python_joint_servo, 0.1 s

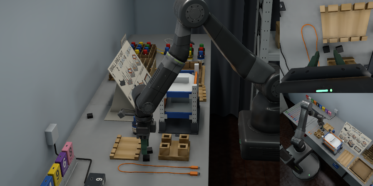R joints -19 53 92 -1 34 18, 538 96 57, 1 0 -100, 3 -100 0, 48. Torso joints 526. Base. Camera 283 1454 936, 17 -89 -42, -98 -17 -5
arm.servo_j([-0.336, 0.925, 1.607, -0.013, 0.599, 0.313])
arm.gripper.move(0.048)
torso.move(0.526)
base.move(0.000, 0.000, 0.000)

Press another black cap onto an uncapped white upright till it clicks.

arm.servo_j([-0.335, 0.928, 1.608, -0.011, 0.594, 0.309])
